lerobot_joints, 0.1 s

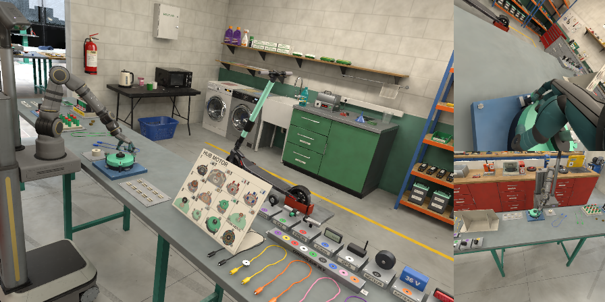R joints -39 7 -55 136 -60 20 94, 401 -149 68, 0 -1 -100, 58 -81 1, 32, tips 13 8 92, 13 67 92, 6 37 62. Torso joints 553. Base. Camera -474 -1664 773, 71 62 -34, 69 -71 15
{"j1.pos": -39.2, "j2.pos": 7.5, "j3.pos": -54.9, "j4.pos": 135.7, "j5.pos": -59.5, "j6.pos": 20.1, "j7.pos": 93.7, "grip.pos": 39, "thumb_x.pos": 12.6, "thumb_y.pos": 7.8, "thumb_z.pos": 92.0, "index_x.pos": 12.7, "index_y.pos": 67.4, "index_z.pos": 91.8, "middle_x.pos": 5.6, "middle_y.pos": 36.6, "middle_z.pos": 61.8, "t1.pos": 552.6, "forward.pos": 0.0, "left.pos": 0.0, "turn_left.pos": 0.0}

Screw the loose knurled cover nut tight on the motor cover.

{"j1.pos": -26.4, "j2.pos": 14.1, "j3.pos": -48.3, "j4.pos": 129.3, "j5.pos": -45.4, "j6.pos": 14.7, "j7.pos": 77.3, "grip.pos": 40, "thumb_x.pos": 12.5, "thumb_y.pos": 7.7, "thumb_z.pos": 92.0, "index_x.pos": 8.9, "index_y.pos": 67.7, "index_z.pos": 91.4, "middle_x.pos": 5.7, "middle_y.pos": 36.4, "middle_z.pos": 61.3, "t1.pos": 552.5, "forward.pos": 0.0, "left.pos": -0.1, "turn_left.pos": 0.0}
